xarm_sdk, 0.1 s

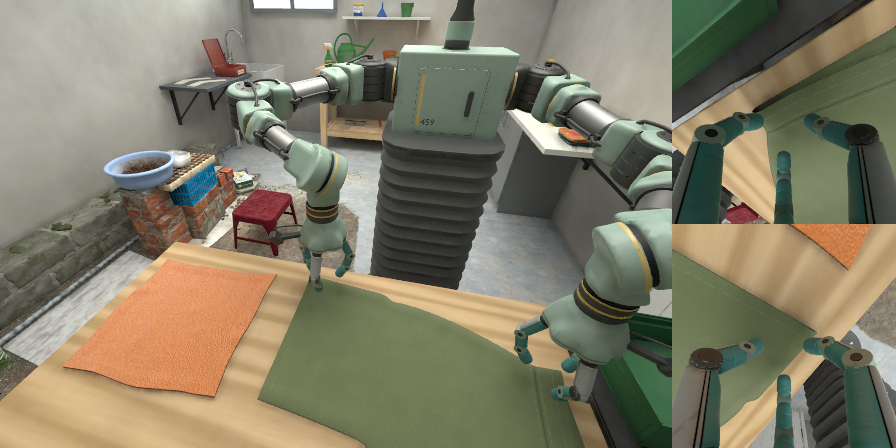R 518 -223 898, 0 0 -100, -100 1 0, 52, tips 0 -34 147, 29 17 147, -29 17 147. L 640 181 900, 0 0 -100, 100 0 0, 53, tips 0 34 147, 30 -17 147, -30 -17 146. Base. Camera 977 -88 1358, -80 -19 -57, -23 97 1
right.set_servo_cartesian([518.1, -223.4, 898.4, -179.8, 0.0, -90.4])
right.set_gripper_position(309)
right.move_thumb(0.0, -34.1, 146.7)
right.move_index(29.2, 16.9, 146.7)
right.move_middle(-29.2, 16.9, 146.7)
left.set_servo_cartesian([640.3, 180.5, 899.6, -179.9, 0.1, 89.8])
left.set_gripper_position(316)
left.move_thumb(0.0, 34.2, 146.7)
left.move_index(29.9, -17.4, 146.9)
left.move_middle(-29.6, -17.4, 146.4)
base.move(0.0, 0.0, 0.0)

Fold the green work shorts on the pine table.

right.set_servo_cartesian([515.3, -222.9, 886.0, -179.8, 0.0, -90.4])
right.set_gripper_position(311)
right.move_thumb(0.0, -34.4, 146.8)
right.move_index(29.5, 17.2, 147.1)
right.move_middle(-29.5, 17.2, 147.1)
left.set_servo_cartesian([638.1, 178.1, 887.1, -179.9, 0.1, 89.8])
left.move_thumb(0.0, 34.9, 146.8)
left.move_index(29.6, -17.2, 146.8)
left.move_middle(-29.7, -17.5, 146.8)
base.move(0.0, 0.1, 0.0)
